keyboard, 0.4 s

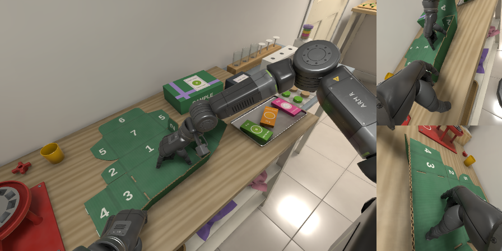R -74 571 394, 1 100 1, -99 1 -11, 66, tips 15 -8 124, 14 102 125, 6 44 74, -10 40 66, -22 39 60. L -131 510 142, -1 100 1, -2 1 -100, 51, tips 15 -1 124, 15 -92 125, 6 -44 74, -10 -40 66, -21 -39 60. Base. Camera 585, -3 70 71, 100 4 0

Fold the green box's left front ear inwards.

R> a1 w1 index 1 1 0 L> a10 f48 w8 x1
